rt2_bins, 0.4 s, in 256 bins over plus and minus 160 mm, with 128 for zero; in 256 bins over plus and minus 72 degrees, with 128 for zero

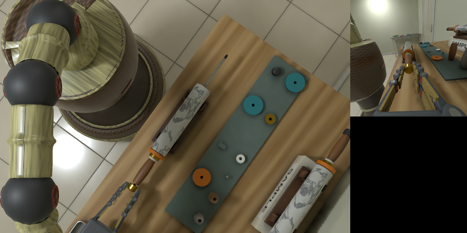R 409 -266 66, 2 98 -22, 100 -3 -7, 26. Base. Camera 467 -99 1352, -6 7 -100, 83 56 -1

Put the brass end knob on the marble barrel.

0 128 128 128 129 156 128 220 128 128 128
